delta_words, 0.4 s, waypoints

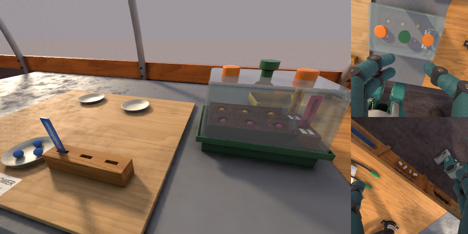R 516 -16 -196, 0 100 0, -89 0 -46, 126, tips 0 -75 146, 12 74 147, -12 74 147. L 169 -58 249, 0 100 1, 99 0 -11, 40, tips 0 29 145, 12 -28 147, -12 -28 147. Base. Head 18 29. Camera 208, 0 48 88, 100 0 0

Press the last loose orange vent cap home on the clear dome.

R right 0 tipaway 0t500500500i500500500m500500500 L down 2 tipaway 0 open 1t500501500i500499500m500500499 B500500500 E500500
